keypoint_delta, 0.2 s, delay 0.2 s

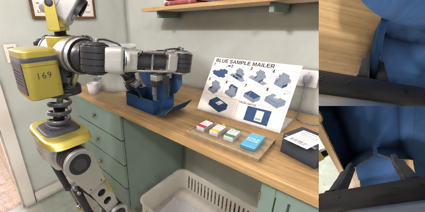R 2 357 1061, -2 100 -2, 71 2 70, 82. L -135 411 1237, 31 90 30, 70 0 -72, 9. Base. Camera 1304, -1 36 93, 100 2 0

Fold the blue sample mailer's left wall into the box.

R500508501503500503497501496 L501525503494502502501501495 B500500500
